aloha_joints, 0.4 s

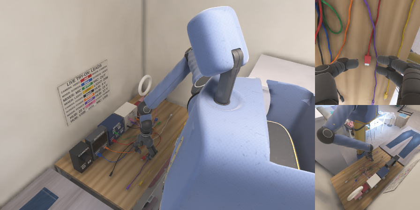R joints 52 75 -98 121 -49 -28 -42, 411 -437 33, 3 6 -100, -97 24 -1, 42, tips 0 -33 158, 15 32 160, -15 32 160. Torso joints 915. Base. Camera 96 514 1234, 19 -76 -61, -96 -28 4
[0.901, 1.309, -1.715, 2.108, -0.855, -0.492, -0.731, 0.28, 0.000, -0.033, 0.158, 0.015, 0.032, 0.160, -0.015, 0.032, 0.160, 0.915, 0.000, 0.000, 0.000]

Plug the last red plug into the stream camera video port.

[0.882, 1.242, -1.720, 2.080, -0.872, -0.545, -0.673, 0.20, 0.000, -0.027, 0.158, 0.015, 0.024, 0.160, -0.015, 0.025, 0.160, 0.915, 0.000, 0.000, 0.000]
